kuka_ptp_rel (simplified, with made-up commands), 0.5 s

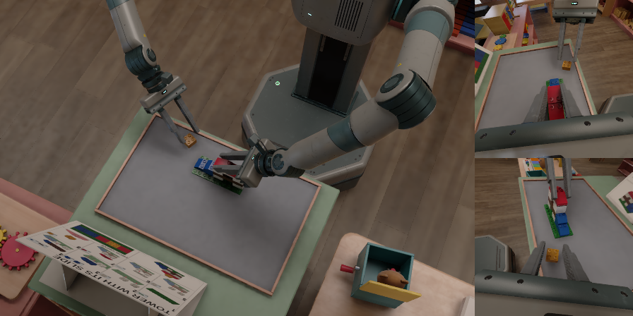R joints 92 71 -115 116 -67 28 -45, 548 -259 839, 28 67 -68, 93 -38 0, 42. L joints 115 5 -146 96 -138 -20 59, 606 -120 881, 0 -73 -69, -100 1 -1, 31. Torso joints 639. Base. Camera 1205 196 2365, -39 -17 -91, -43 90 1

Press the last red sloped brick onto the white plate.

R: PTP_REL {A1 -0.11, A2 -0.12, A3 0.09, A4 -0.24, A5 0.28, A6 0.07, A7 -0.24}
L: PTP_REL {A1 -1.11, A2 -1.01, A3 -1.02, A4 -1.27, A5 0.04, A6 -0.63, A7 0.25}
L: GRIP(20.5)
